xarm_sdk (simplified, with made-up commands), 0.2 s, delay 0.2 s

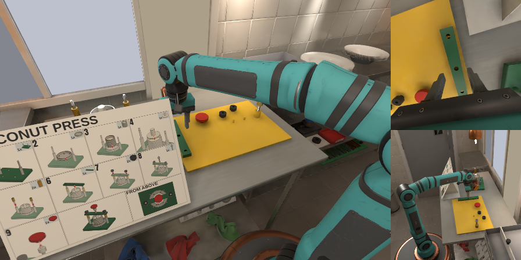R 556 227 68, 0 0 -100, 4 100 0, 52. Base. Camera 4 398 533, 70 -30 -64, -39 -92 1
arm.set_servo_cartesian([556.4, 226.5, 68.3, -180.0, -0.2, 177.5])
arm.set_gripper_position(401)
base.move(0.0, 0.0, 0.0)

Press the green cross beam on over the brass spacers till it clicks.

arm.set_servo_cartesian([557.4, 227.3, 47.1, -179.9, 0.2, 177.5])
base.move(0.0, -0.1, 0.0)
